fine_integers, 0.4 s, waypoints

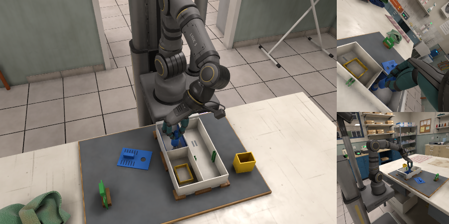R 404 -90 969, 0 1 -100, 0 -100 -1, 7, tips 13 29 105, 18 49 105, 3 49 105. Base. Camera 878 -263 1592, -66 21 -72, 29 96 1
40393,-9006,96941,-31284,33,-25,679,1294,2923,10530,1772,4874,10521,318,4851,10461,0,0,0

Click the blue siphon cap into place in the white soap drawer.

40437,-9142,96278,-30964,22,-481,0,1224,3734,10311,1743,4553,10420,351,4451,10282,35,-7,4
